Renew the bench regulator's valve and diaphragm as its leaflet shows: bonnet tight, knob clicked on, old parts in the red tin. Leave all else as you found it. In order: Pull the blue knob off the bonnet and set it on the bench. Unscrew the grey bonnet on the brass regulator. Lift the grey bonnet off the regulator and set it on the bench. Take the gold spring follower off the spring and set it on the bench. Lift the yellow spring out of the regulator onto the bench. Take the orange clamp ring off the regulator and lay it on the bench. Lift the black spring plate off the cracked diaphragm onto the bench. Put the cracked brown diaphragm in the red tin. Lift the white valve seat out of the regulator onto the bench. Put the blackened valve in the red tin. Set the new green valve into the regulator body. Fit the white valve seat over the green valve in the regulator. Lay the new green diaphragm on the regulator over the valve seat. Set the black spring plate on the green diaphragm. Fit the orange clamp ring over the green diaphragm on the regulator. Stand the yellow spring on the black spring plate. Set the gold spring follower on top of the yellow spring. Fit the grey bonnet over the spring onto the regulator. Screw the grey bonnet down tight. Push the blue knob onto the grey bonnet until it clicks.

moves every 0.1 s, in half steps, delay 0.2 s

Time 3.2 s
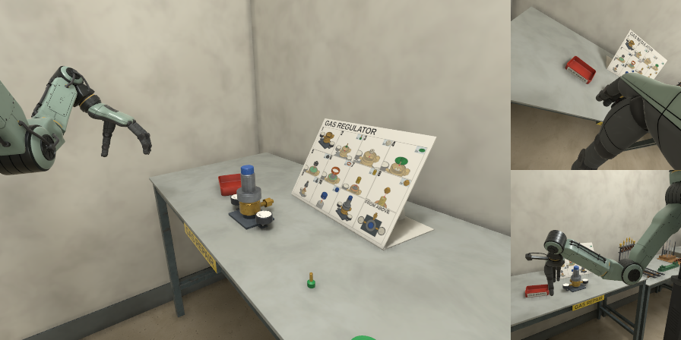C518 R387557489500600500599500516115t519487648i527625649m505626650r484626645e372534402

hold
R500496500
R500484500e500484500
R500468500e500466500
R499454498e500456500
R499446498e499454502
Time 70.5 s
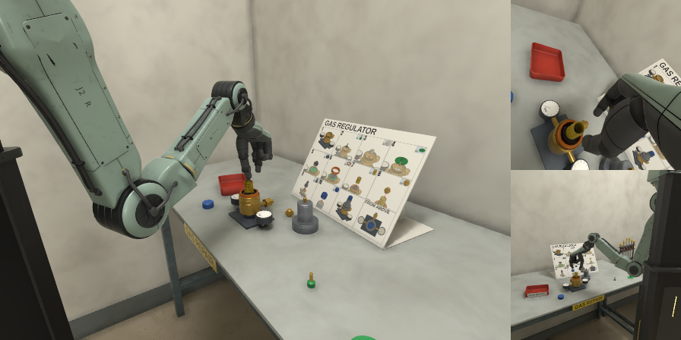C518 R491573460501600500547499588024t519526649i520587650m508552589r487548580e441554366

R500534500
R500522500
hold
hold
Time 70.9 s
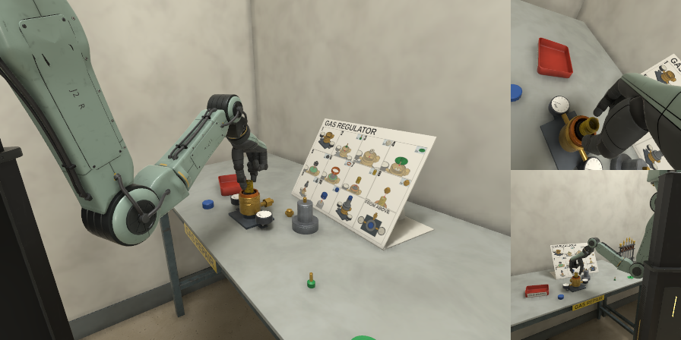C518 R489580460500600500547500588024t519526649i520587650m508552589r487548580e438556363

hold
Rt500503500i500496500
Rt500507500i501492500
Rt500510500i501490500
Rt500511500i501492500
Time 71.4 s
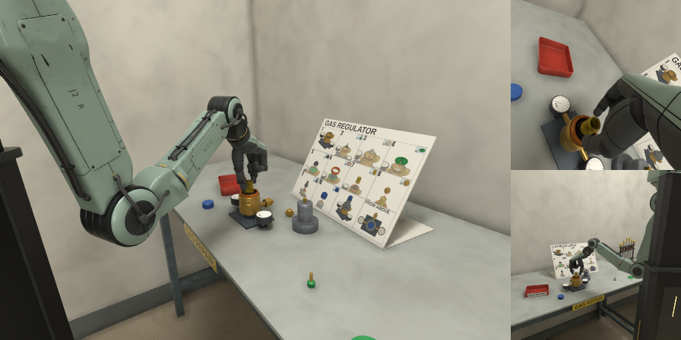C518 R489581460500600500547500589024t519526649i520586650m508552589r487548580e438556362

Rt500503500i500494500
Rt500500499i500497499
Rt501503498i501493498m500500498r500501498
Rt501509497i501491497m500500496r500500496
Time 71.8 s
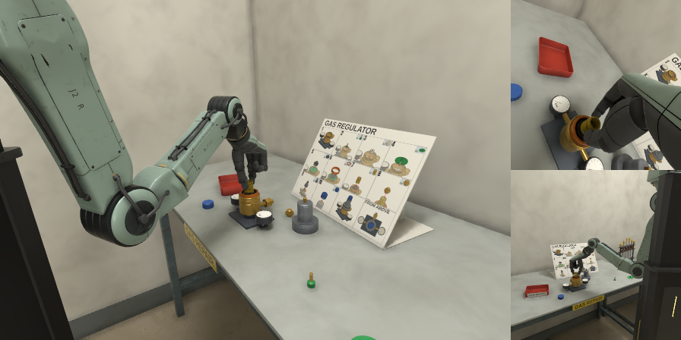C518 R489581460500600500547500589011t519535649i521578651m508552589r487548580e438556362

R500494500t501510498
R500480500t501510498i501491498m500500496r500500497
R500466500m500500496r500500497
R500458500m500500496r500500497
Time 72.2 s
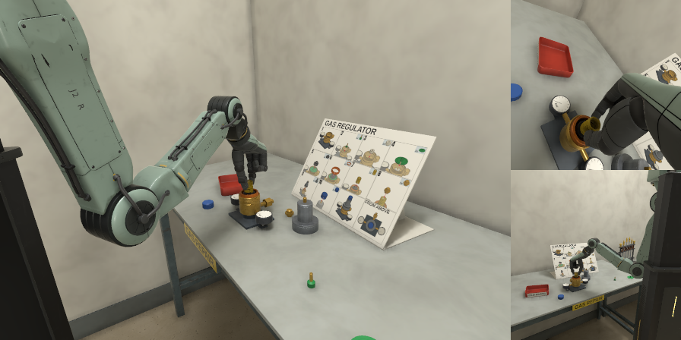C518 R489580460500600500547500589011t519534648i521576650m508552586r487548576e438556363

R507458510m500500496r500501497
R518464532m500500496r500501497
R531480557
R541502577m500501497r500501497
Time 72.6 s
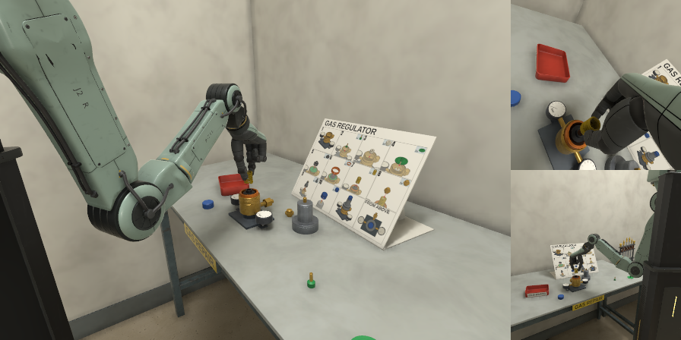C518 R489572461500600500547500588011t520534648i521576650m508552581r487549572e440555366

R548524586
R546544585
R537564570m500501499r500502498
R530582554
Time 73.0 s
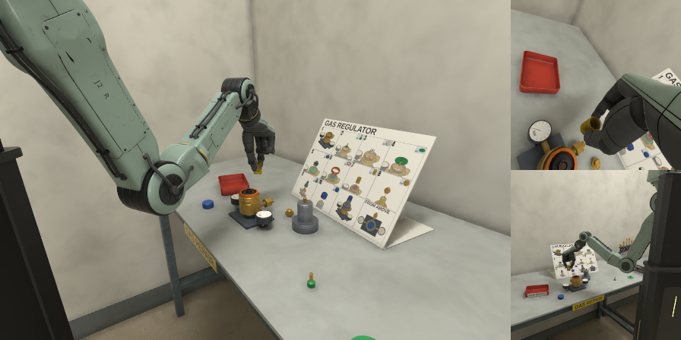C518 R498572476500600499546501589011t520534648i521576650m508553577r486550569e448549380

R521592536
R512594519
R504580507
R500556500
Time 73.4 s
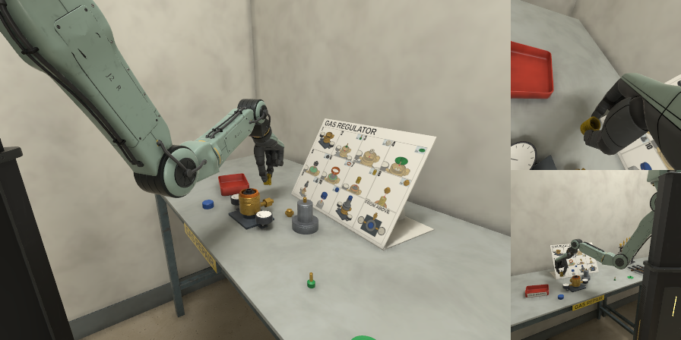C518 R504589489500600499546501589012t520535648i521576650m508554576r486552567e452545387

R498532499
R499518498
R499510498
hold
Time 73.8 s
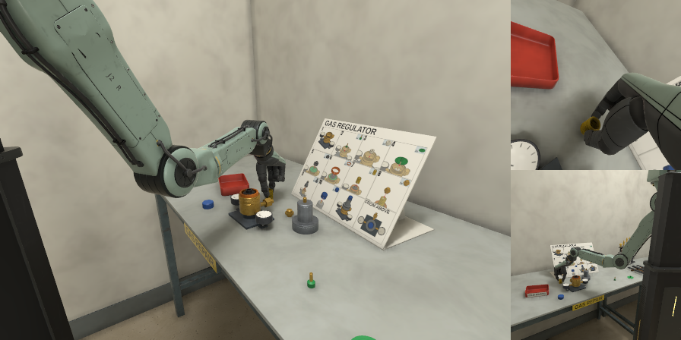C518 R505601490500600500546500589012t520535648i521576650m508554576r486552567e452545387

hold
Rt500507499i501493498
Rt500502499i500498499
Rt500499500i500501500
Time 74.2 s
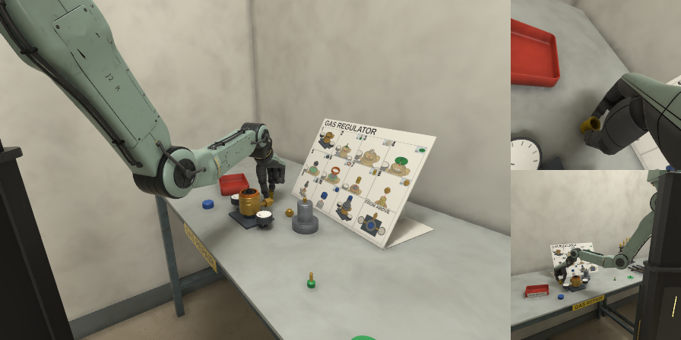C518 R505603490500600500547500589012t520535648i521576650m508554576r486552567e451546386

hold
Ri500501500
R500496500t501499500i500501500
R500472500t500497500i499503500
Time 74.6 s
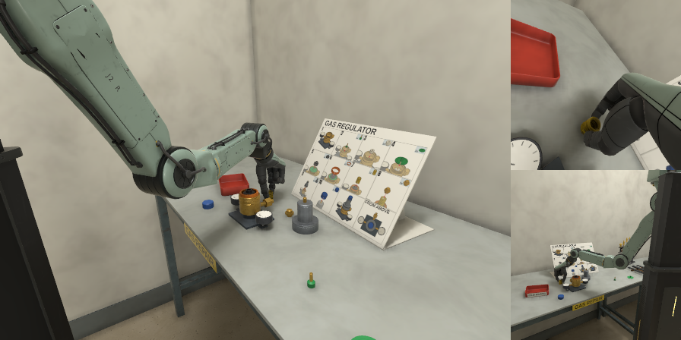C518 R505603490500600500547500589014t519533648i521577650m508554576r486552567e451546386

R499444498t500493500i499508500m500499503r500498504
R494422487t500490500i499510500m500499504r500497507
R486414473t500489500i499511500m500498509r500497508
R472426448t500489500i500510500m500499509r500499507
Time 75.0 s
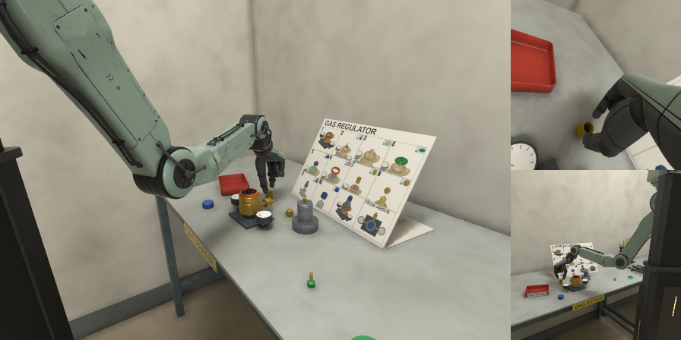C518 R505594489500600500547499589021t519528648i520583650m508553578r487551569e451546386

R460444426500500500500t500489500i500510499m499500507r500500505
R451464412t500491500i500509499m499501504r500500504
R448482407500500500500i500506500
R454506415t500498500
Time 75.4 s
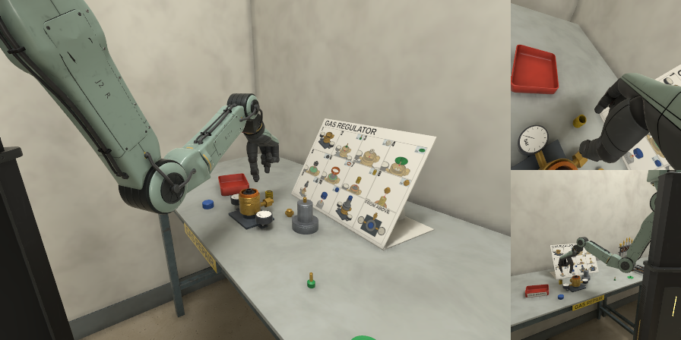C518 R499580479501600501547498588039t519516648i519595650m508552587r487549577e447550379

R463526432m500500501
R478538461499500502500
R494544487
R499534498
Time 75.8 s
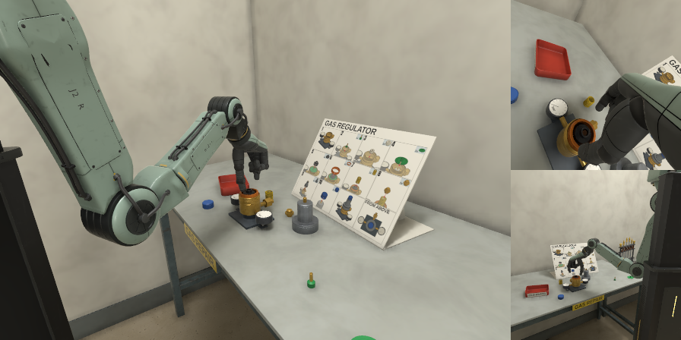C518 R489581460502600502547497588047t519511648i519601650m508553589r487549580e438556363

R500518500
hold
hold
hold
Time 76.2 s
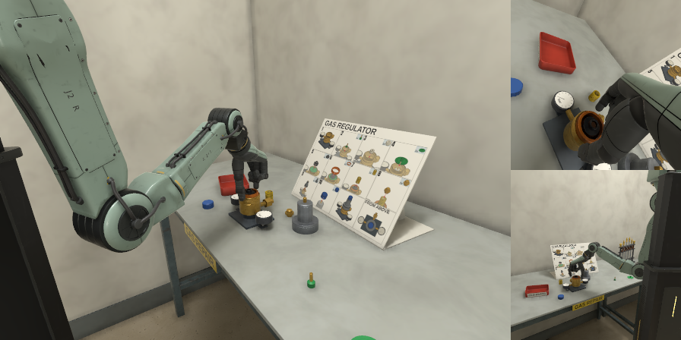C518 R489587460501600502547498588047t519511648i519601650m508553590r487549580e436556360

hold
Rt500503500i500499500
Rt500506500i500495500
R500500500t500509500i500492500
Rt500510500i500490500
Rt500500501i500498500
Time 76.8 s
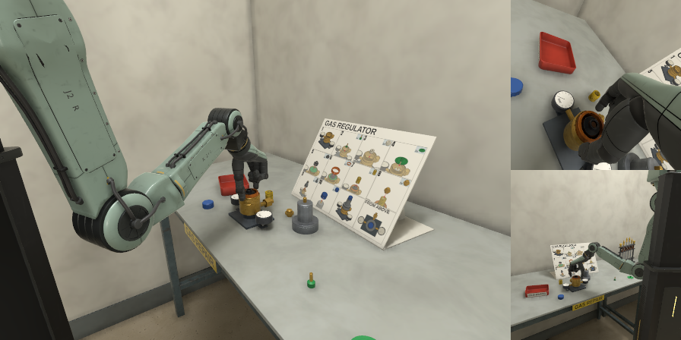C518 R489587460501600502547498588044t519513648i519599650m508553590r487549580e436556360

Rt500503500i500497500m500500499r500500499
Rt501506499i501495499m500500496r500500496
R500490500t501506499
R500478500t501507499i501493499m500500496r500500496
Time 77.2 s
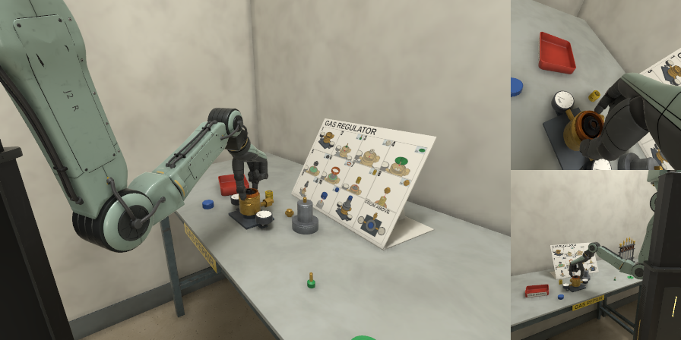C518 R489587460501600502547498588035t519518649i519593650m508553589r487549579e436556360

R500468500m500500496r500500497
R501462502r500500497
R508462521t500506500m501500496r500501497
R515468545m501500496r500501497
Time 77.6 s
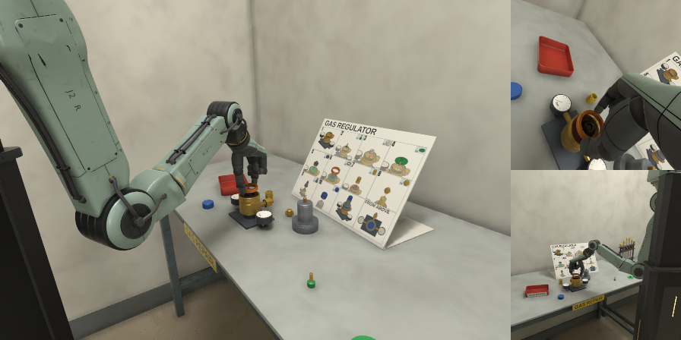C518 R489582460501600502547498588034t520520648i520592650m508553583r487549574e437556361

R523482570
R530496587t500507499m500501497r500501497
R532504595
R532508595
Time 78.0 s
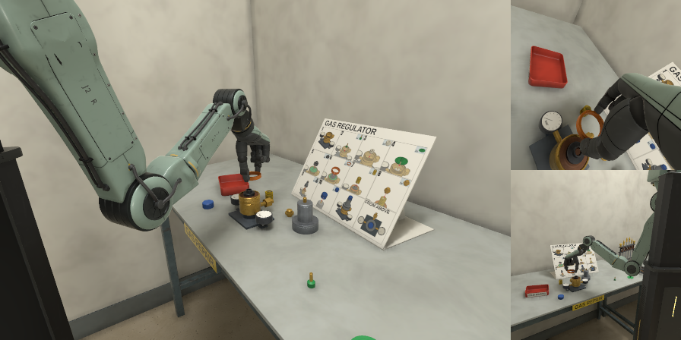C518 R492576471501600501547498588034t520519649i520592650m509553579r487550571e442553371

R531516593
R531522591
R529528585
R527536579
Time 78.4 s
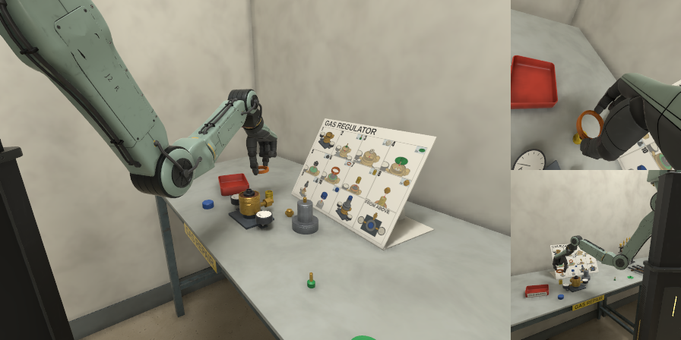C518 R499579492500600501547499588034t519520649i520592650m508554577r487550569e450546387

R524546566
R518552553
R515558544
R511566530
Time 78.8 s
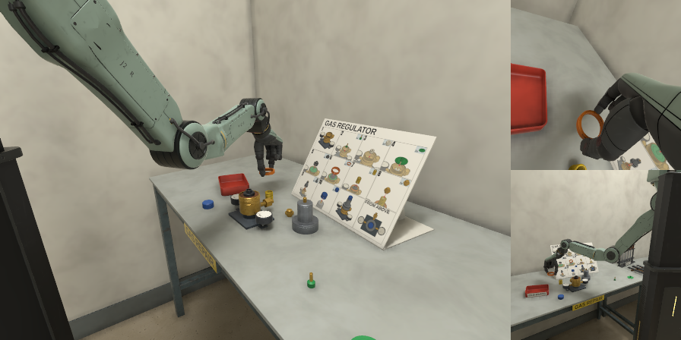C518 R505588508500600501547499589034t519520649i520592650m508554577r487550569e456536401

R508572519
R502560508
R500540500
R499526498
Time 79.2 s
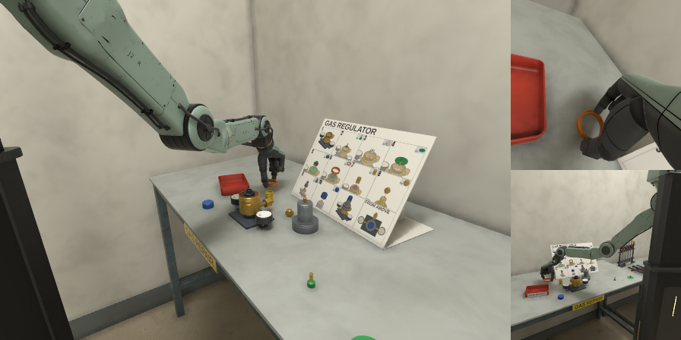C518 R507602515500600501547499588034t519520649i520592650m508554577r487550569e459529409

R499514498
R500506500
hold
hold
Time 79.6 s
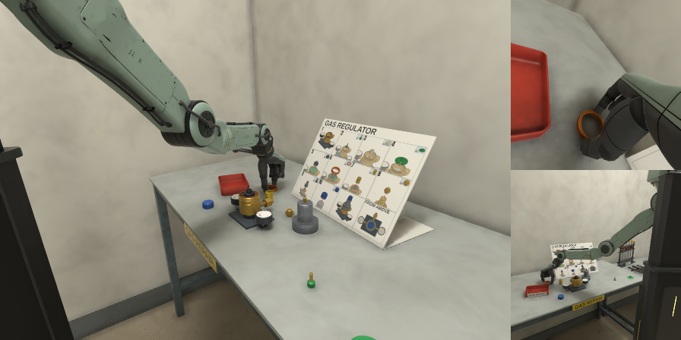C518 R507607515501600502547498588034t519520649i520592650m508554577r487550569e460527410

Rt501504500i500496500
Rt500501500i500499500
Rt500499500i500501500
Rt500499500
Rt500498500i500501500
R499500498
R499484498t500494500i500504500
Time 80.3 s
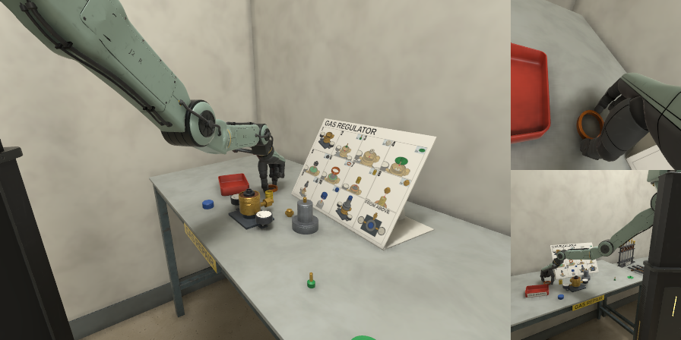C518 R507607515501600502547498588036t519519649i520594650m508554577r487550569e460527411

R499464498t500492500i500506500m500499505r500499505
R498442494t500495500i500505500m500500507r500499506
R495430485i500502500m500500507r500499507
R492432471m499500506r500499506
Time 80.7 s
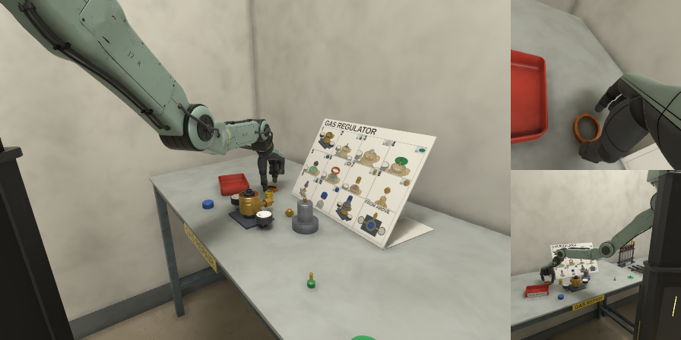C518 R507601514501600502547498588044t519513649i520599650m508553580r487550571e459529409

R486442458t500501500m499499505
R482450447m500499504r500500503
R479456435
R476464426r500500501
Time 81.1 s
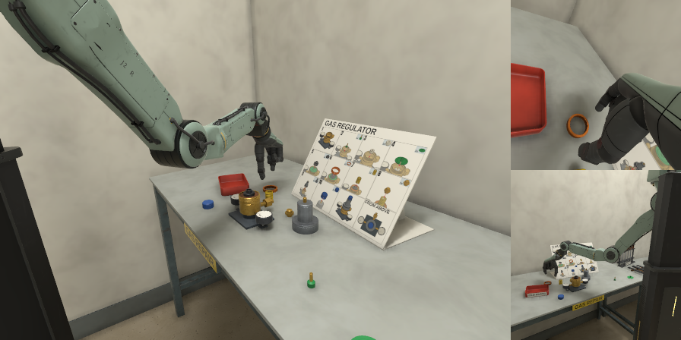C518 R504587507501600502547497588045t519512649i520600650m508553588r487548578e456536402

R472472419
R470478413
R469486409
R469490407
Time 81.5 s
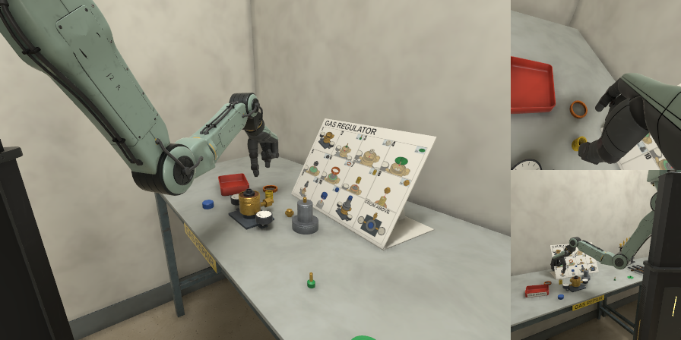C518 R499580491501600503547497588045t519512649i520600650m508552589r487549580e450545389

R469494407
R470500411
R476514424
R481526441
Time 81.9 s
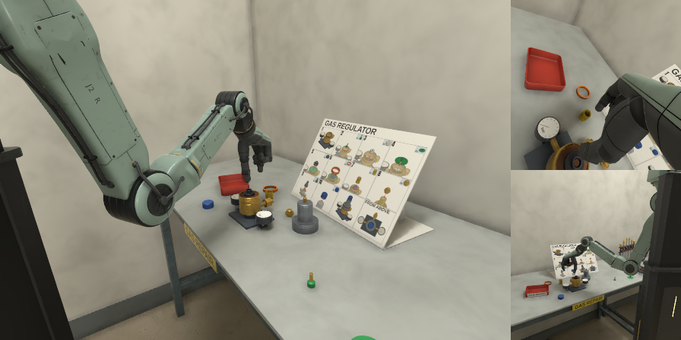C518 R492578470501600503547497588045t519512649i520600650m508552589r487549580e443553373

R489532468
R497530490
R500522500
R501512502
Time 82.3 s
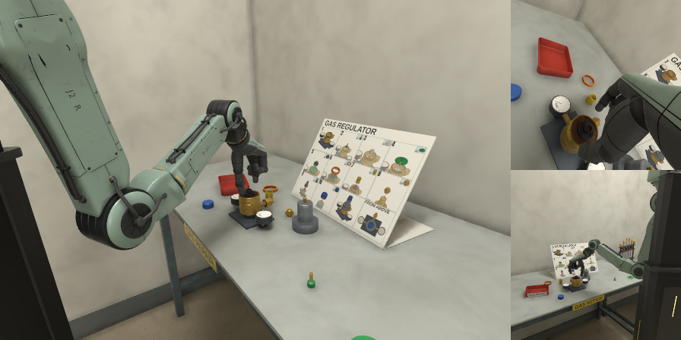C518 R489582460501600502547497588045t519512649i520600650m508552590r487549580e437556361

R500506500
hold
hold
hold
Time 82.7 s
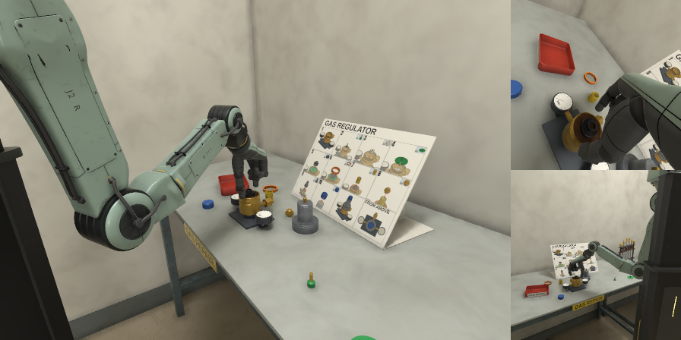C518 R489586460501600502547498588045t519512649i520600650m508552590r487549580e436556360

Rt500504500i500496500
Rt500507500i500493500
Rt500510500i500490500
Rt500511500i500490500
Rt500510500i500489500
Rt500509500i501489500
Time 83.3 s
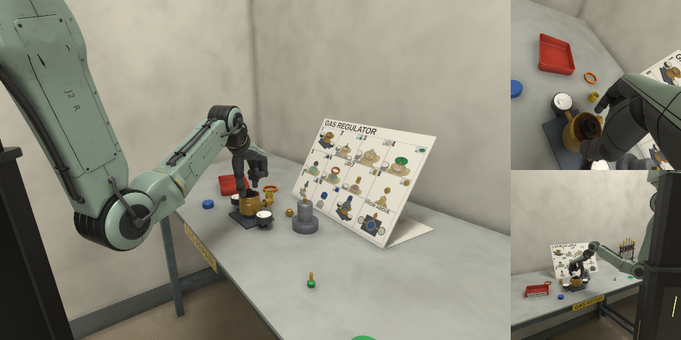C518 R489586460501600502547498588035t519519649i520593650m508552590r487549580e436556360

Rt500509500i501489500
Rt500510500i501489500
Rt500510500i501490500
Rt500510500i500495500
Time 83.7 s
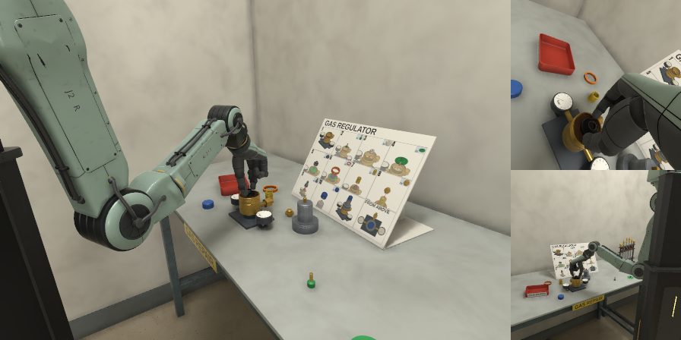C518 R489586460501600502547498588018t519529649i520581650m508552589r487549580e436556360

Rt500504500i500496500
Rt501502499i501496499
Rt501505497i501492497m500500497r500500497
Rm500499496r500500496
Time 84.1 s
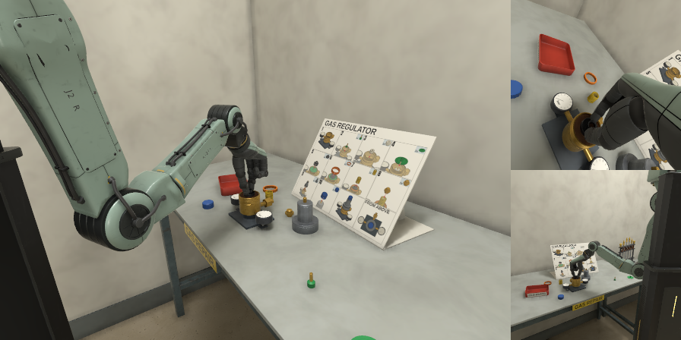C518 R489585460501600502547498588005t519538649i521572651m508552589r487549580e436556360

R500494500t501509498i501491498
R500480500m500500496r500500497
R500464500m500500496r500500497
R500456500
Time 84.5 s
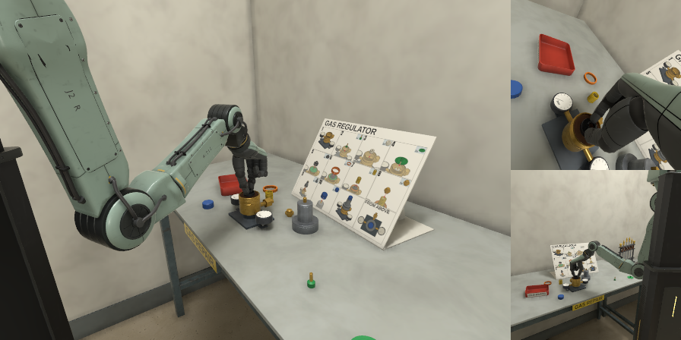C518 R489585460501600502547498588004t519538648i521571650m508552586r487549576e436556360

R488456501t501508498m500500496r500501497
R468462505
R444480508m500500496r500501497
R420500511
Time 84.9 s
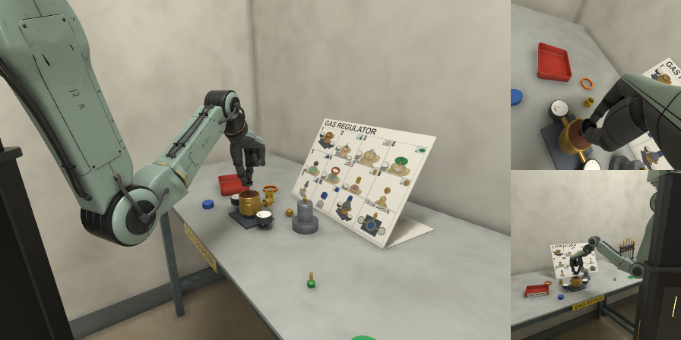C518 R487576460501600502547498588004t519538649i521571651m508552581r487549572e437556363

R407522511m500501498r500501497
R411542509
R426558509
R444574508m500501499r500501499
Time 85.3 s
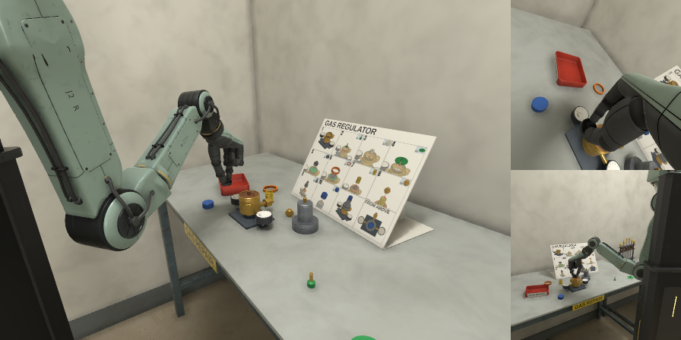C518 R469577463501600502547498588004t519538649i521571651m508553578r487550569e433556360

R462586505
R478586502
R490572501
R498550501
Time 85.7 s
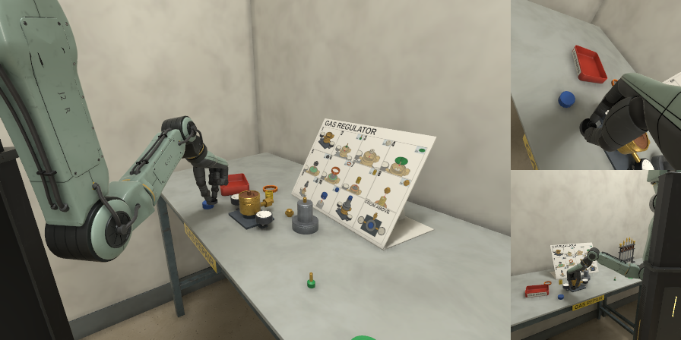C518 R459592464501600501547498588005t519538649i521571651m508554577r487551568e429557353

R502530499
R501516498
R501508498
R500504500
